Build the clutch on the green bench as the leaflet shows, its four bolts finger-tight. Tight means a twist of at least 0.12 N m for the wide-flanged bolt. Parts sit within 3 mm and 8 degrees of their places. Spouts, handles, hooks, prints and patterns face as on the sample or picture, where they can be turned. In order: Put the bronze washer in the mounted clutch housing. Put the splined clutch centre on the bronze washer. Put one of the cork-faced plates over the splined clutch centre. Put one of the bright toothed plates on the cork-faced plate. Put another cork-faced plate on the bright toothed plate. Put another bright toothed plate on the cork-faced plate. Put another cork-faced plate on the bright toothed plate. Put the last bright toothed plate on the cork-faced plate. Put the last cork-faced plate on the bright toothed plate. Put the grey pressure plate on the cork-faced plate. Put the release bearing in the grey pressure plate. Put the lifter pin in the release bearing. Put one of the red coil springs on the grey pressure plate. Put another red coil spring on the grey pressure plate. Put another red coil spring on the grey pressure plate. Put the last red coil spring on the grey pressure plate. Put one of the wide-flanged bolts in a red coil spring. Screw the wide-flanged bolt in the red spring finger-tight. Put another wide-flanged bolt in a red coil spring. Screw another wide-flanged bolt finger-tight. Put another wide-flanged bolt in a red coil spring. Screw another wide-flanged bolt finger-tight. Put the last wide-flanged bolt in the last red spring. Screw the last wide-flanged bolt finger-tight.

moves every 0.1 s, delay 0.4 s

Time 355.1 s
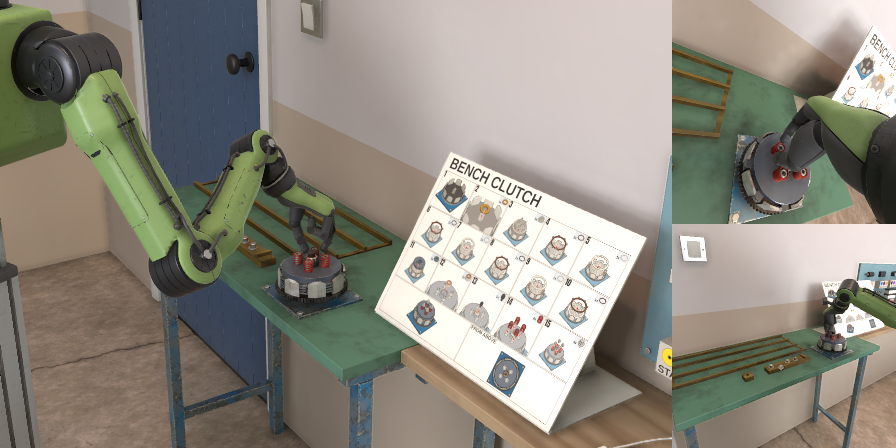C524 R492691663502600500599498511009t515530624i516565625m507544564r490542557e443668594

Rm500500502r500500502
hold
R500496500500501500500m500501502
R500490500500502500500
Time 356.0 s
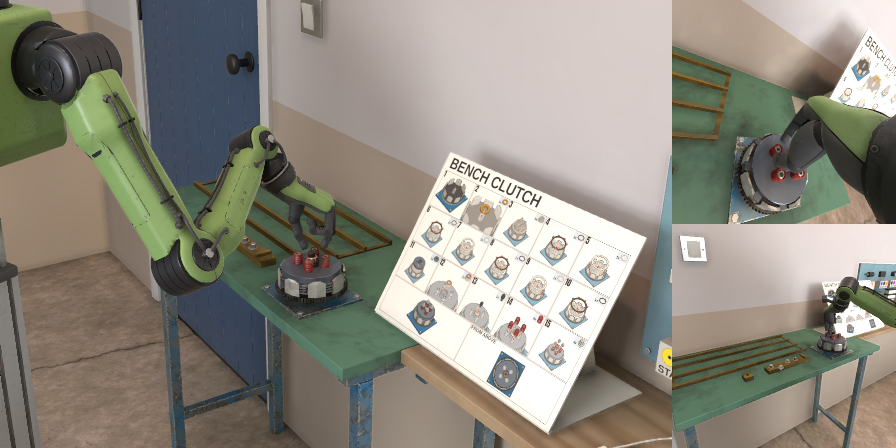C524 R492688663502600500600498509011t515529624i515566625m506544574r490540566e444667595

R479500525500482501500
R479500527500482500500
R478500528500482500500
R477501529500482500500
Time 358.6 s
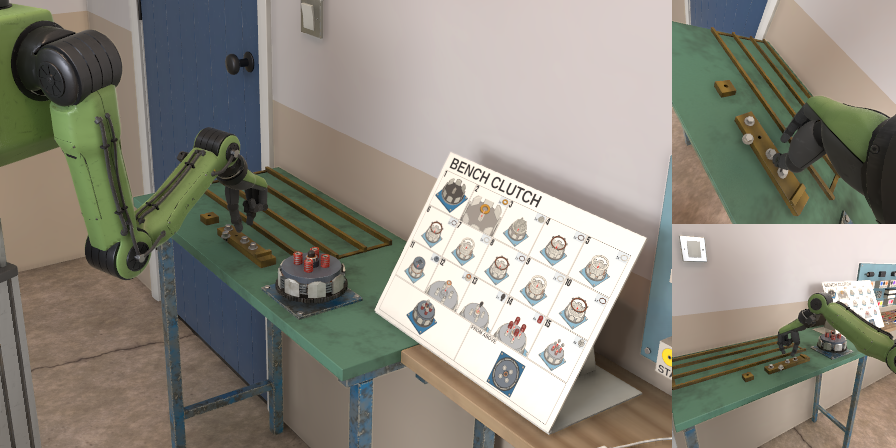C524 R455699709500600500549500587011t515529624i515566625m506544574r490540566e408678631

R500506500
hold
hold
Rt500505500i500496500
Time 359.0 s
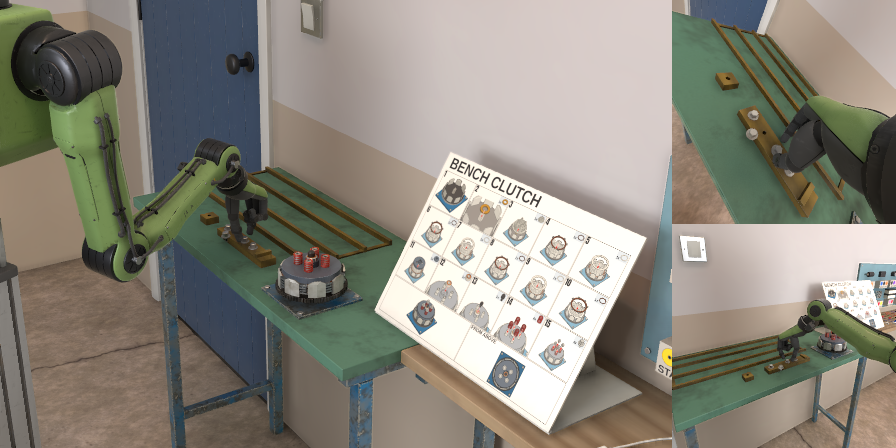C524 R455705709500600499549500587011t515529624i515566625m506544574r490540566e407679630

hold
Ri501495500
Rt500504500i501495500
Rt500504500i501495500
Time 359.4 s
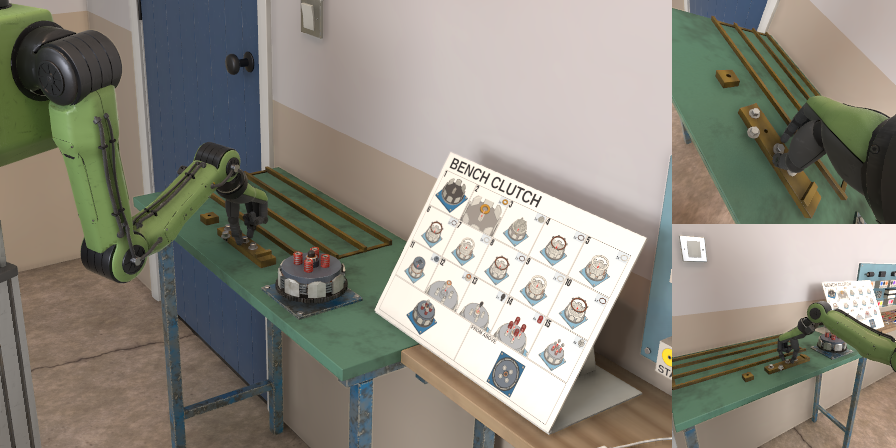C524 R455706709500600500549500587011t515529624i515565625m506544574r490540566e407679629

Rt500501500i500498500
Rt500503498i500495498m500500499r500500499
Rt501508497i501491497m500500497r500500497
Rt501510496i502489496
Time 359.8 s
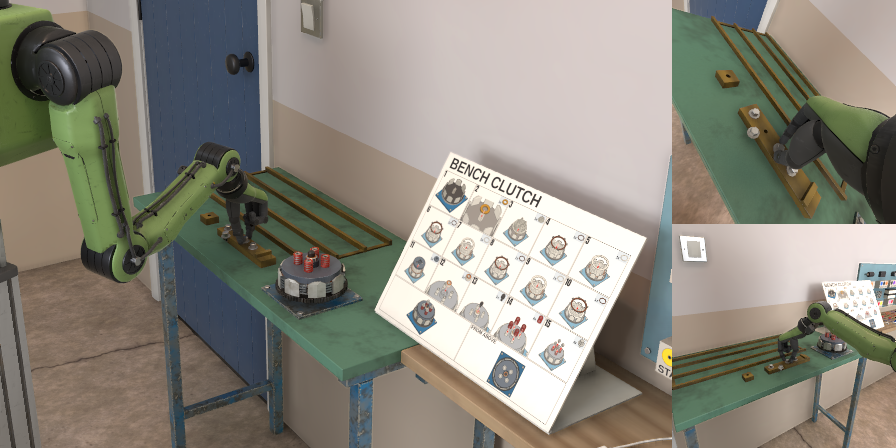C524 R455706709500600500549500587004t515534624i516561626m506544574r490540566e407679629

Rt501510497m500500497r500500497
Rm500500497r500500497
Rt501508498i501492498m500500497
Rt501506498i501494498m500500497r500500497
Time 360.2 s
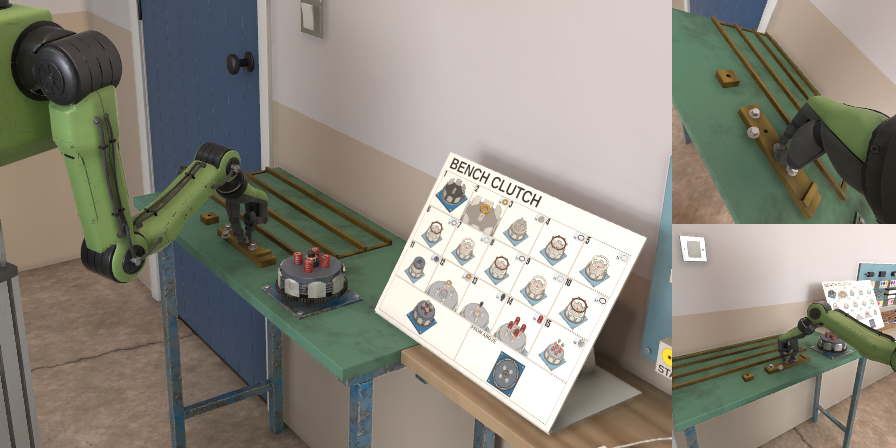C524 R455706709500600500549500587002t515535624i516559625m506544572r490540564e407679629

R500499500t502508498i501492498m500500497
R500496500t502510497i501491497m500500497r500501497
R500491501m500500497
R500485501i502490497m500500497r500501498
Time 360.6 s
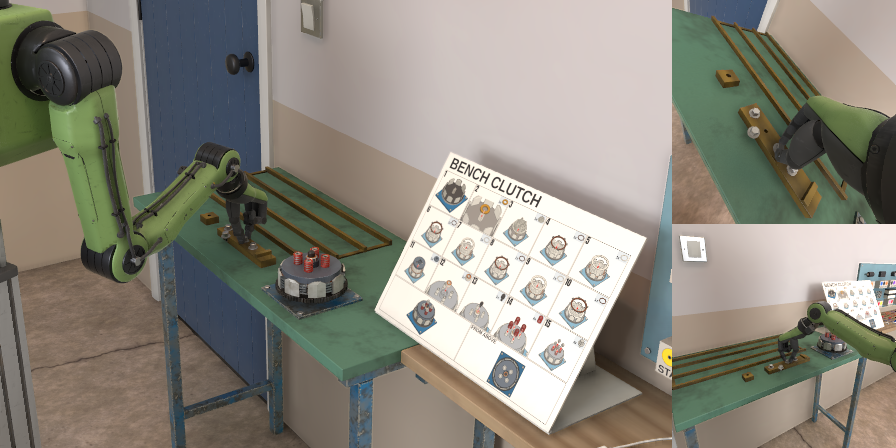C524 R455707709500600500549500587001t514536624i516559625m507544569r490540561e407679629

R500477500m500500497r500501499
R501467499
R504460495500502500500m500501499r500501499
R510458486500507500500
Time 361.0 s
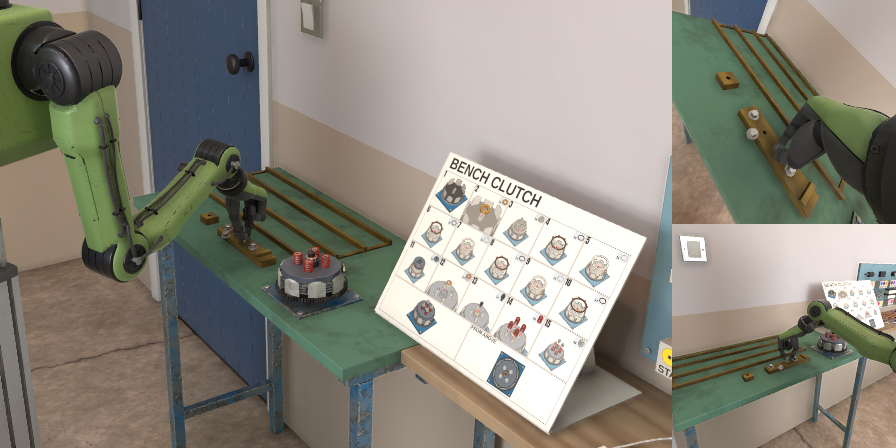C524 R455704709500600500549500587000t515536624i516558625m507544565r490541557e407679630

R516464476500511500500
R521475470500515500500
R523486467499517500500
R523493467499518500500
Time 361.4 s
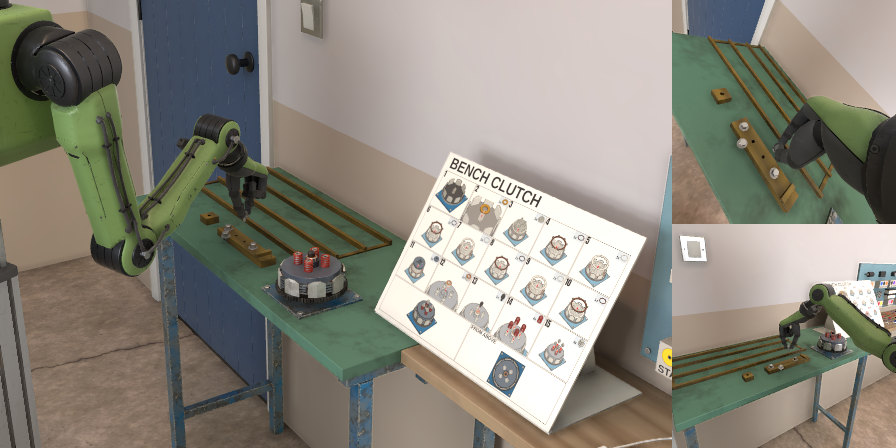C524 R456690708500600500551500586001t515536624i517558625m507545563r490543556e410678633

R522497468500518500500
R522499469500519500500
R521500470499518500500
R521500471499518500500
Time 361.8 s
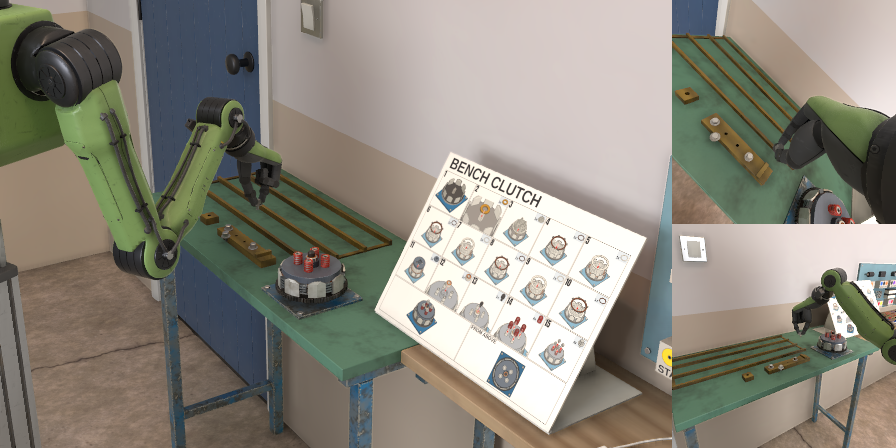C524 R465680695500600500568500573001t515536624i517558625m507545563r490543556e421677628

R520500472500518500500t503510497
R519500473500518500500
R518500473500518500500
R517499475499518500500
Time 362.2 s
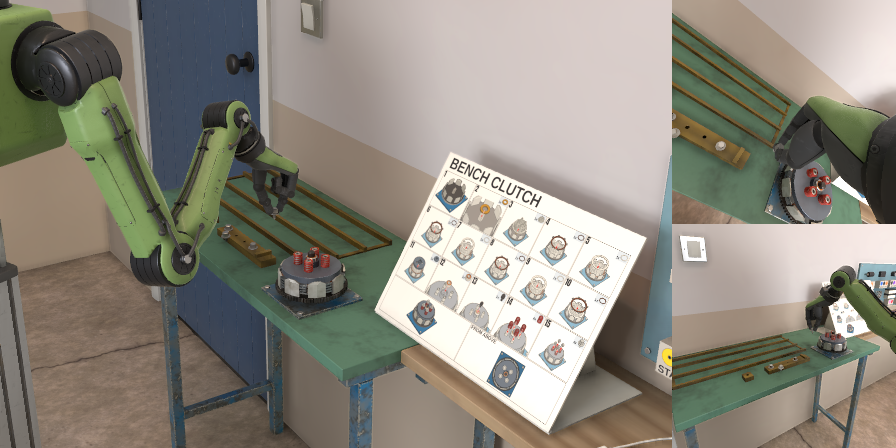C524 R474680683500600499585500552001t515536624i517558625m507545563r490543556e431676616

R515499478499517500500
R512499483500513500500
R508500489500509499500
R504500495
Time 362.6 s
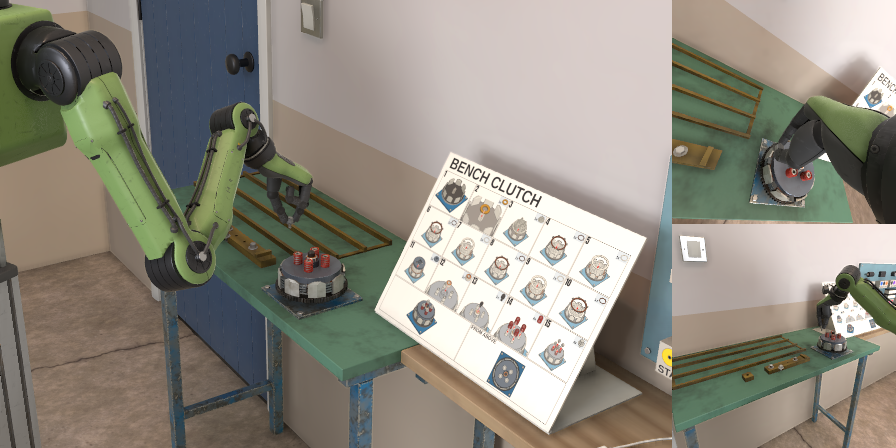C524 R481680671500600500596500527001t515536624i517558625m507545563r490543556e439672606

hold
hold
hold
B500500492
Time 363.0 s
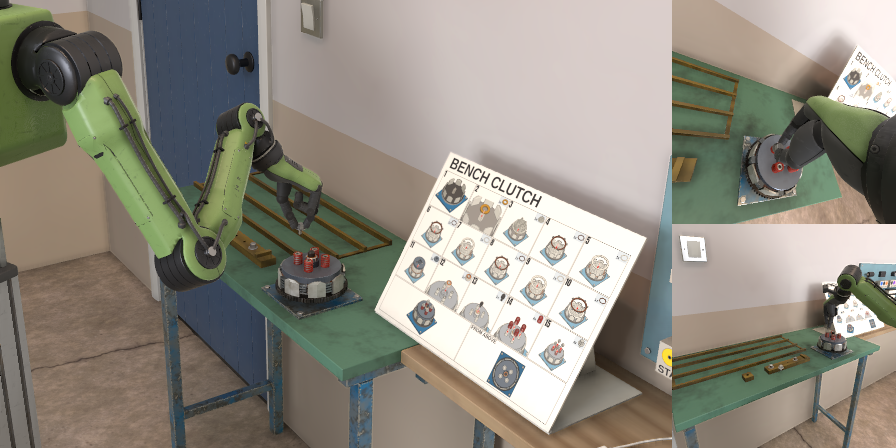C524 R486680665500600500599500511001t515536624i517558625m507545563r490543556e444669601

B500500477
R500500499 B500500462
B500500458
B500500468
hold
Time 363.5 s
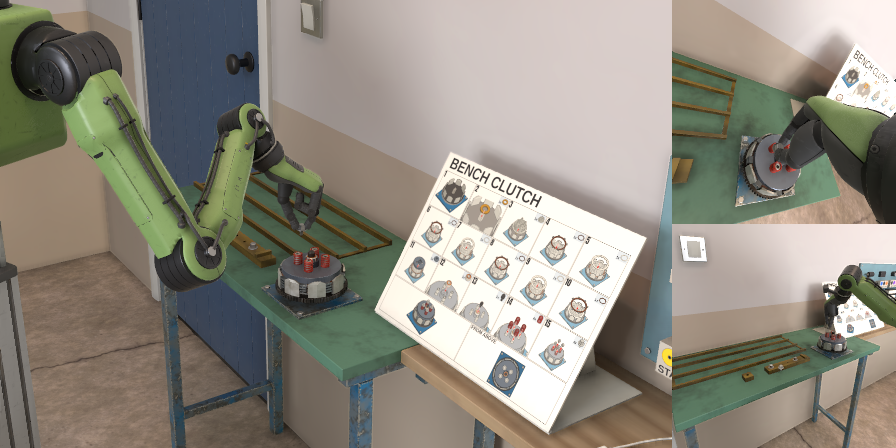C524 R487680664500600499600500509001t515536624i517558625m507545563r490543556e444668600

hold
hold
hold
hold
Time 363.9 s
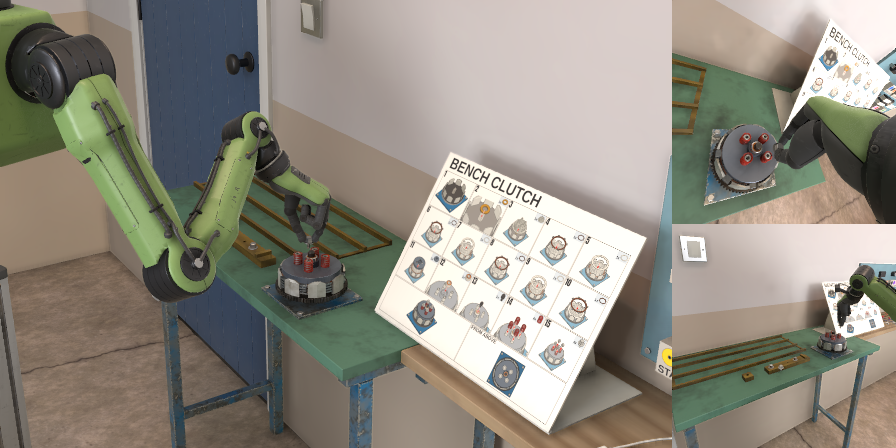C524 R490680650500600499600500499001t515536624i517558625m507545563r490543556e441668591

Rt504510497
hold
hold
hold
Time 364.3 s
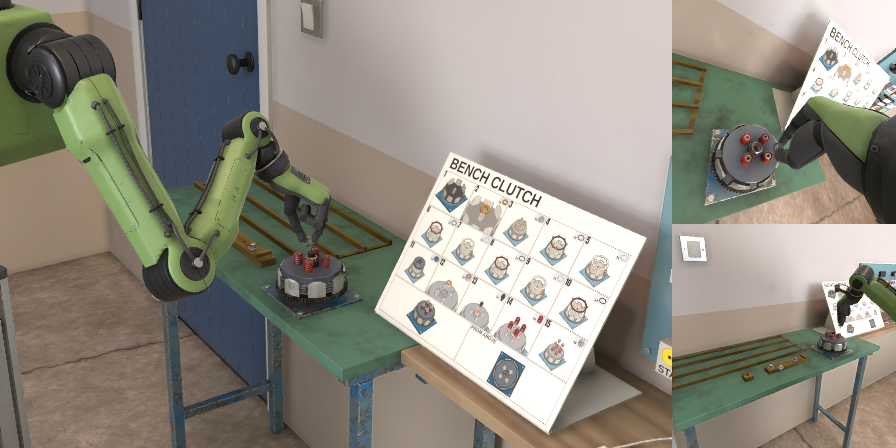C524 R490680650500600499600500499001t515536624i517558625m507545563r490543556e441668591

Rt500509498i500491497
R500503500t500505499i500495498
R500505499500501501500t499503499i500497499m500499501r500500501
R499506499m500499503r500499502
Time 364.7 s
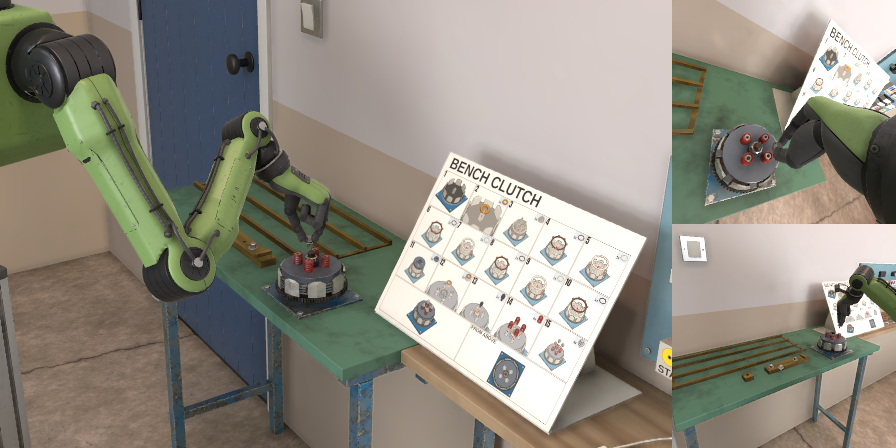C524 R490680650500600499600500499001t518536624i516558625m507545563r490543556e441668591

R499506499501501501500r500499503
R500506499m500500502
R500506500500501501500
R500506500
